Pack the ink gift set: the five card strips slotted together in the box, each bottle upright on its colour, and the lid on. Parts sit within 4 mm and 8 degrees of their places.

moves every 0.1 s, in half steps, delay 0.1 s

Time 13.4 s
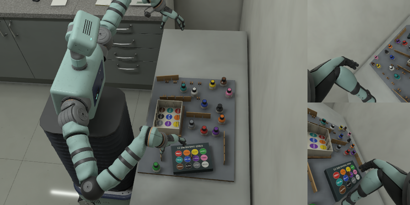C551 R487824447500600500592500540081t513490603i518589604m503590605e410803395 L494773581500600500401500515081t513510603i518411604m503410605e440760645

hold
L500514498500504500500t500499500i500501500m500501500
L506536496500512502500t500494501i500506501m500507500
L512560490500520502500t500489501i500512501m500512500
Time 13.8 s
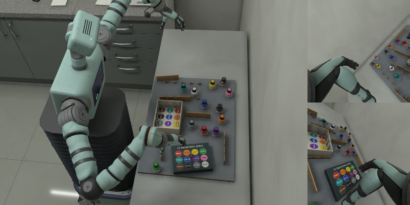C551 R487823446500600500592500540081t513490603i518589604m503590605e410803395 L495773581500600500401500515081t513510603i518411604m503410605e440760645

L515580485500526500500t500485501i500514501m500512500
L517588483500530498500t500487500i500512500m500512500
L517588483500530498500t500488500i500511500m500512500
L517588483500528500500t500488500i500511500m500512500
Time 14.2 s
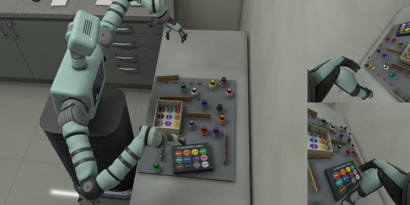C551 R487823447500600500592500540081t513490603i518589604m503590605e410803395 L498791577499600500406499534059t513496605i518426606m504424605e439766647

L517590481498530500500t500494500i500510500m500511500
L517588483498530498500t500495500i500505500m500505500
L517584485500528498500t500497500i500503500m500504500
L513568487500522500500t500497500
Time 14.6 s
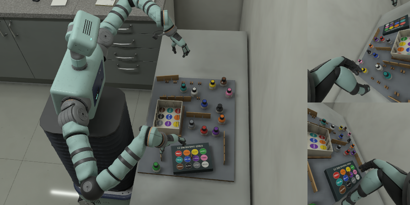C551 R487823446500600500592500540081t513490603i518589604m503590605e410803395 L503812573499600500416500555037t513487605i518437606m504437605e442775648

L508548490500516500500t500494499i500506499m500503499
L502524494t500499500i500501500m500501500
Lt500499500
L498496500
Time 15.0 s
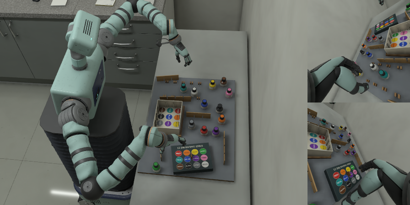C551 R487823447500600500592500540081t513490603i518589604m503590605e410803395 L505824571499600500424499565030t513482604i518441605m504439605e445783647

hold
Li500499500
hold
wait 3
L496494502
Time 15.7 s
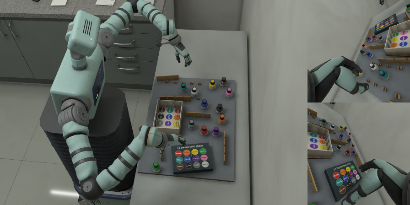C551 R487823447500600500592500540081t513490603i518589604m503590605e410803395 L505823571500600500424500565032t513483604i518438606m504439605e445783647

hold
L496496500500502500500
hold
hold
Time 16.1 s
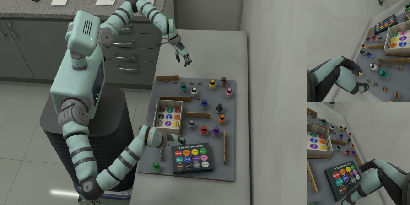C551 R487823447500600500592500540081t513490603i518589604m503590605e410803395 L505823571500600500424500565032t513483604i518438606m504439605e445782647

E500501
E496517
E488545
E481574
E477590
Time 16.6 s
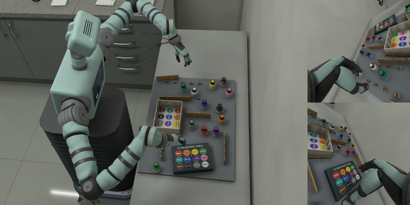C551 R487823447500600500592500540081t513490603i518589604m503590605e410803395 L505823571499600500424500565032t513483604i518438606m504439605e445782647

E478585
E485559
hold
hold
